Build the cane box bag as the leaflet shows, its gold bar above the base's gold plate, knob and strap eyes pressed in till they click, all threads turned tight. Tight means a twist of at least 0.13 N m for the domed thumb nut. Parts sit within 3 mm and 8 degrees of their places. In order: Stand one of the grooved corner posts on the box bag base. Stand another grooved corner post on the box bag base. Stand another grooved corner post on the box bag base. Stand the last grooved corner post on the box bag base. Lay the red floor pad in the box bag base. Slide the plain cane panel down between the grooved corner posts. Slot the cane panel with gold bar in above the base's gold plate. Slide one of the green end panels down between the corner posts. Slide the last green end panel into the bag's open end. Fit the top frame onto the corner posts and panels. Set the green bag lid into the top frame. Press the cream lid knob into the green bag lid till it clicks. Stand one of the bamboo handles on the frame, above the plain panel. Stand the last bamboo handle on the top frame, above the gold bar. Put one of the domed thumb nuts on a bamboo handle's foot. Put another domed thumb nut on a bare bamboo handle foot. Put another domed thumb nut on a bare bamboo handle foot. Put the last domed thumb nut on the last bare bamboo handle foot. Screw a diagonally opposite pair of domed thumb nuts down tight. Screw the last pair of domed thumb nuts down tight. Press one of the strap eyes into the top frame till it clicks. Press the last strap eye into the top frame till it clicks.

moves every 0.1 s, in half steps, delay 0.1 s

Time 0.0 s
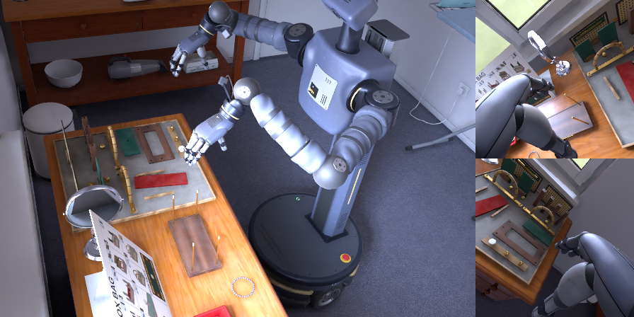C542 R483738627500600500412500453096t515488623i521606624m504606625r487607622l472604602e515729709 L501736517500600500588500547096t515512623i521394624m504394625r487393622l472396602e585724491

hold
R500496500 L500496500
R500484500e500486500 L500484500e500486500
R500470500e501468502 L500470500e500470500
R502458499e500460500 L503458501e500460500
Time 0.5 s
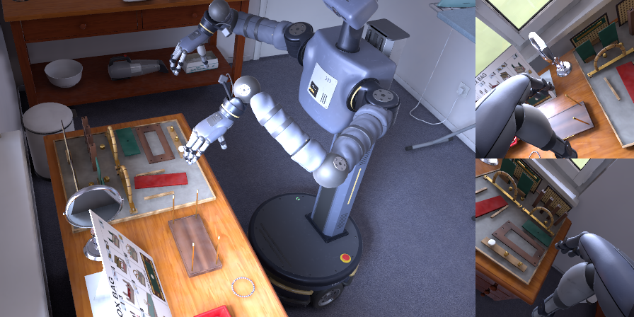C542 R483734627500600500412500453096t515488623i521606624m504606625r487607622l472604602e515725709 L501733517500600500588500547096t515512623i521394624m504394625r488393622l472396602e585720491

R503448501e496458495 L503448501e498454501
R500452500e496460495 L500452500e498456501
R500464500e499466498 L499464498e500464500
R500464500e500464500 L500466500e500464500
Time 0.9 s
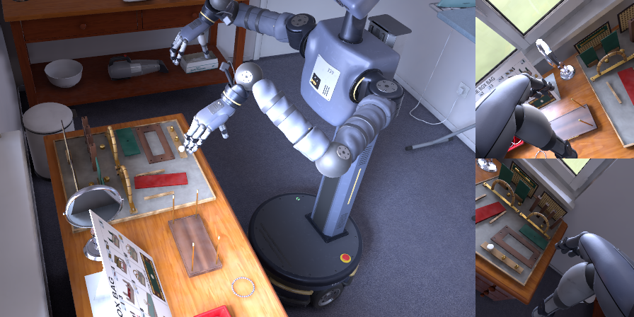C542 R483724627500600500412500453096t515488623i521606624m504606625r487607622l472604602e514717708 L501723517500600500588500547096t515512623i521394624m504394625r487393622l472396602e585711491

R500464500e500464500 L500464500e500464500
R500466500e501466502 L502466499e500466500
R500466500e501464502 L500466500e500466500
R500468500e501466502 L500466500e500466500
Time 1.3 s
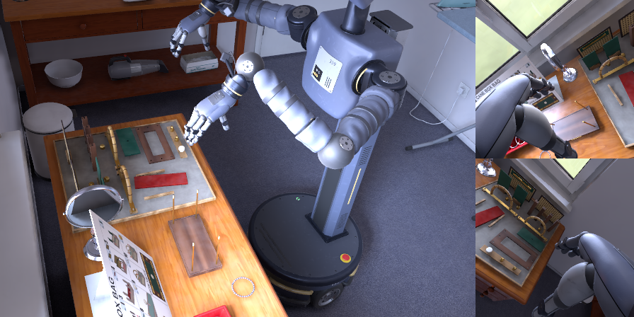C542 R483717627500600500412500453096t515488623i521606624m504606625r487607622l472604602e515709708 L501715517500600500588500547096t515512623i521394624m504394625r487393622l472396602e585703491

R500468500e500468500 L500466500e500468500
R502468499e500468500 L500468500e500470500
R502468499e500468500 L500470500e500468500
R500468500e500468500 L500470500e502468499
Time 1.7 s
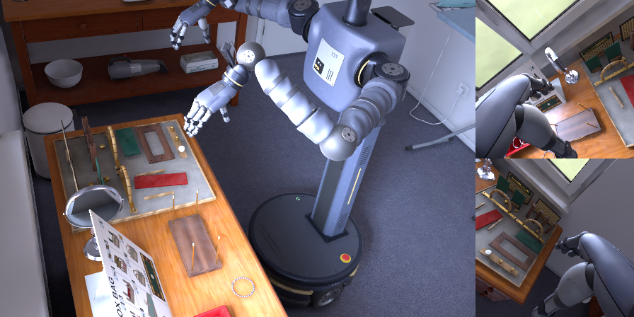C542 R483710627500600500412500453096t515488623i521606624m504606625r487607622l472604602e515702708 L501708517500600500588500547096t515512623i521394624m504394625r487393622l472396602e585696491

R500476500e503470503 L502476499e502472499
Re505480507 Le503484501
R500498500 L500498500
hold
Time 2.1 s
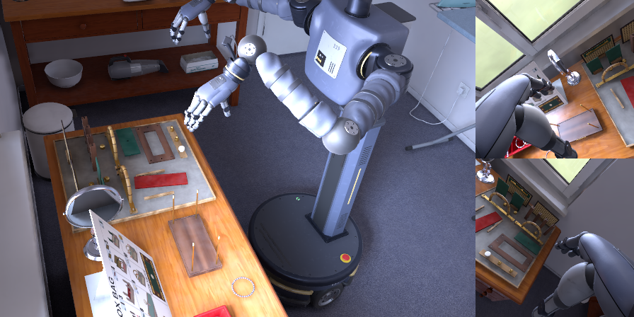C542 R483707627500600500412500453096t515488623i521606624m504606625r487607622l472604602e515697709 L501705517500600500588500547096t515512623i521394624m504394625r487393622l472396602e585692491

hold
hold
B500500501
B500500511
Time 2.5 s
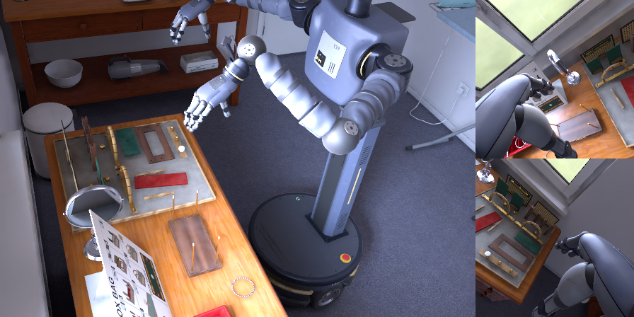C542 R483707627500600500412500453096t515488623i521606624m504606625r487607622l472604602e515698709 L501705517500600500588500547096t515512623i521394624m504394625r487393622l472396602e585693491

B500500529
L503500497 B500500544
R503498492 B500500548
L504500494 B500500539
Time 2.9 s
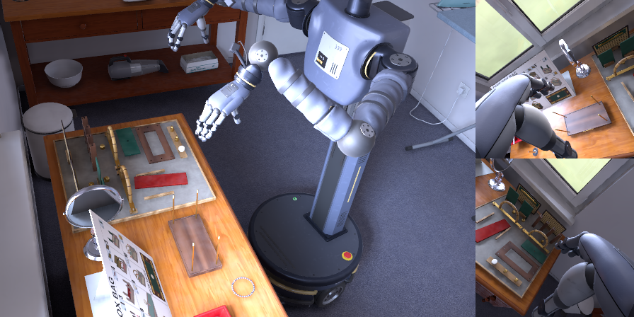C542 R483707612500600500417500444096t515488623i521606624m504606625r487607622l472604602e506698696 L513705504500600500583500556096t515512623i521394624m504394625r487393622l472396602e600692488

B500500521
R497500508 L497498508 B505500505
B518500499
B533500499
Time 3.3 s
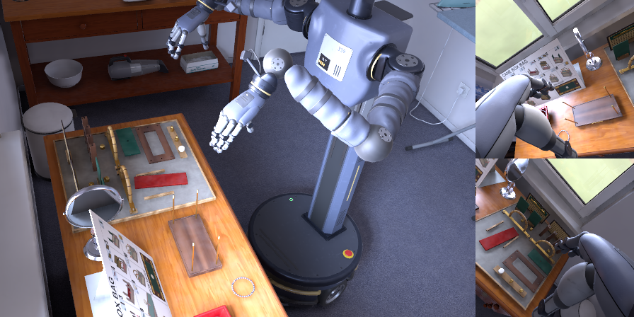C542 R482706606500600500419499441096t515488623i521606624m504606625r487607622l472604602e500698690 L516704499499600500580501559096t515512623i521394624m504394625r487393622l472396602e602693485

B545500500
R492506486 B553500501
B555500502
B551500501
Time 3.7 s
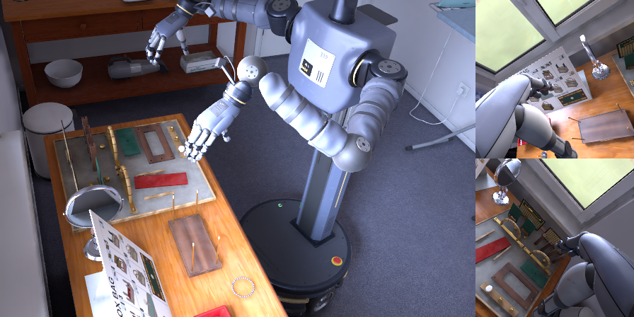C542 R463707591500600500420500440096t515488623i521606624m504606625r487607622l472604602e483698677 L497706484500600500580500560096t515512623i521394624m504394625r487393622l472396602e585693472

B542500501
B530500501
B514500501
B503500507
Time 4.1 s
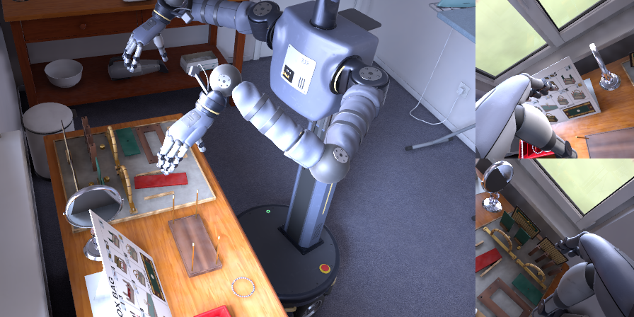C542 R451707582501600500420501440096t515488623i521606624m504606625r487607622l472604602e471698668 L486706476501600500580499560096t515512623i521394624m504394625r487393622l472396602e574692464

B499500522
B499500541
R499500494 L502502495 B500500555
R497502488 L500504489 B500500562
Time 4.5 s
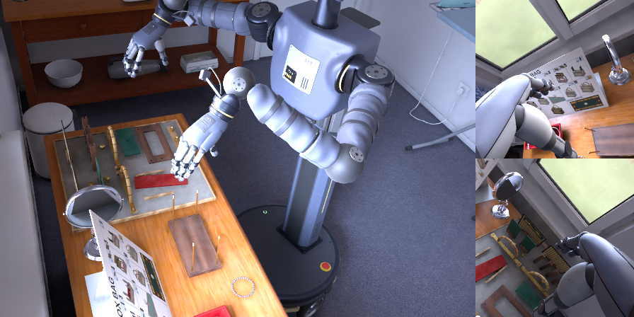C542 R455706569500600500427500432096t515488623i521606624m504606625r487607622l472604602e464698655 L501704467500600500573500568096t515512623i521394624m504394625r487393622l472396602e589692463

B500500561
B500500553
B500500540
B500500522
